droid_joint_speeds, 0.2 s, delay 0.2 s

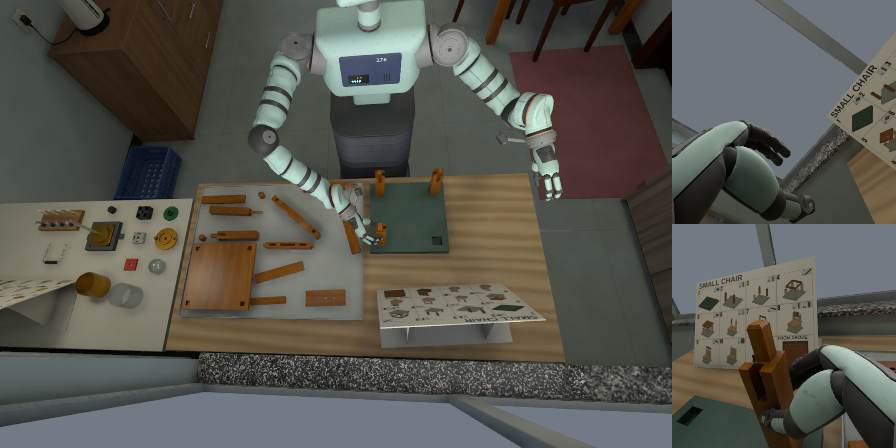R joints 85 36 -115 89 -27 -30 -148, 533 22 899, 0 82 -57, 100 -1 -1, 26, tips 13 20 104, 17 58 105, 4 59 105. L joints 32 50 16 116 62 -110 52, 519 440 1166, 38 24 -89, -89 -15 -42, 47, tips 13 -9 104, 18 -69 105, 3 -69 105. Torso joints 294. Base. Camera 941 19 2007, -37 -12 -92, -3 99 -12

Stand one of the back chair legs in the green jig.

[0.00, 0.00, 0.00, -0.01, -0.01, 0.01, 0.00, 0.85, -0.012, -0.133, 0.055, 0.001, 0.096, 0.038, -0.002, 0.048, 0.017, 0.00, 0.00, 0.00, 0.00, 0.00, 0.00, 0.00, 0.41, 0.000, 0.000, 0.000, 0.000, 0.000, 0.000, 0.000, 0.000, 0.000, 0.000, 0.000, 0.000, 0.00]
